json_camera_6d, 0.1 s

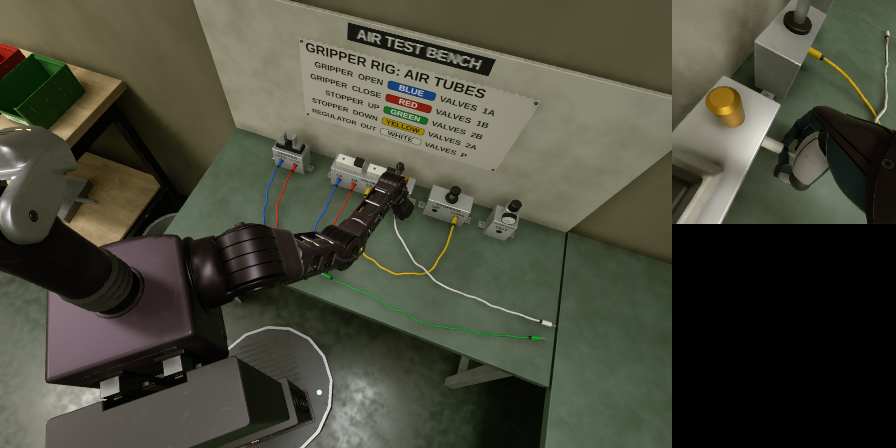R 193 -55 1175, -25 5 97, 82 54 18, 0, tips 12 30 90, 16 45 92, 6 38 53, -9 36 47, -18 35 43. Base. Camera 1046, 1 -46 -89
{"arm": {"position": [0.193, -0.055, 1.175], "rotation": [0.518, -0.837, 0.174, 0.819, 0.545, 0.180], "gripper": 0.000, "thumb": [0.012, 0.030, 0.090], "index": [0.016, 0.045, 0.092], "middle": [0.006, 0.038, 0.053], "ring": [-0.009, 0.036, 0.047], "little": [-0.018, 0.035, 0.043]}, "base": [0.000, 0.000, 0.000]}

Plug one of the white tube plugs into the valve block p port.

{"arm": {"position": [0.194, -0.057, 1.176], "rotation": [0.514, -0.841, 0.168, 0.822, 0.539, 0.183], "gripper": 0.000, "thumb": [0.017, 0.042, 0.083], "index": [0.019, 0.031, 0.083], "middle": [0.006, 0.038, 0.053], "ring": [-0.009, 0.036, 0.048], "little": [-0.018, 0.035, 0.043]}, "base": [0.000, 0.000, 0.000]}
